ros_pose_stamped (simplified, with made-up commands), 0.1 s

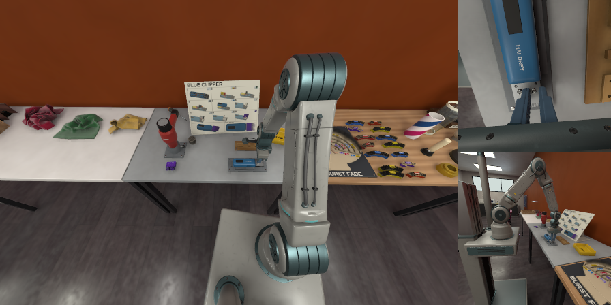R 474 76 40, 1 -1 -100, 99 11 1, 12. Base. Camera -4 163 730, 58 9 -81, 16 -99 0
pose: {position: {x: 0.4736, y: 0.0760, z: 0.0399}, orientation: {x: 0.666, y: 0.746, z: 0.000, w: 0.004}}
gripper: {position: 0.0121}
base: {forward: 0.0000, left: 0.0000, turn_left: 0.000}

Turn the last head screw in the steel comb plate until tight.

pose: {position: {x: 0.4766, y: 0.0765, z: 0.0408}, orientation: {x: 0.451, y: 0.893, z: 0.001, w: 0.004}}
gripper: {position: 0.0221}
